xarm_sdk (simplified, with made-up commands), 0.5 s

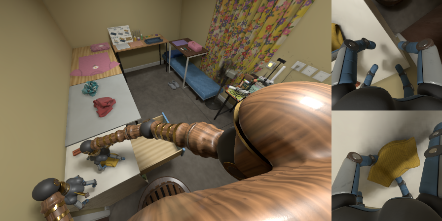R 543 270 798, 0 0 -100, -88 48 0, 73, tips 0 -43 179, 140 0 163, 0 50 179, -146 0 157. L 371 406 883, 0 0 -100, -99 -10 0, 91, tips 0 55 179, 55 0 179, 0 -55 179, -55 0 179. Base. Camera 101 -33 1754, 54 -30 -79, -48 -88 0
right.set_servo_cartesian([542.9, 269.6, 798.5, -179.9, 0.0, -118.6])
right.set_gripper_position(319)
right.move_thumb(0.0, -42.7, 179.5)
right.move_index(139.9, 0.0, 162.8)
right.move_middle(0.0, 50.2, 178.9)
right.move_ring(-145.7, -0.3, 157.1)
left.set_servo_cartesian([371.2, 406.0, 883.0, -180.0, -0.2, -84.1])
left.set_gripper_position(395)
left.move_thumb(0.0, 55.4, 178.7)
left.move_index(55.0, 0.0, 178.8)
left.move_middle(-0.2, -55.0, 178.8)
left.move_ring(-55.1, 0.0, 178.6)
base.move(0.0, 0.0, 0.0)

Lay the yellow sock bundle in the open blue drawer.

right.set_servo_cartesian([542.2, 269.3, 796.6, -180.1, -0.1, -118.6])
right.set_gripper_position(242)
right.move_thumb(0.0, -31.8, 178.8)
right.move_index(145.5, 0.0, 157.2)
right.move_middle(0.0, 42.0, 178.9)
right.move_ring(-145.4, -0.3, 157.8)
left.set_servo_cartesian([371.3, 406.1, 883.0, -180.0, -0.2, -84.1])
left.set_gripper_position(396)
left.move_thumb(0.0, 55.6, 178.8)
left.move_index(54.8, 0.0, 179.0)
left.move_middle(-0.2, -55.4, 178.9)
left.move_ring(-55.5, 0.0, 178.7)
base.move(-0.1, -0.2, 0.0)
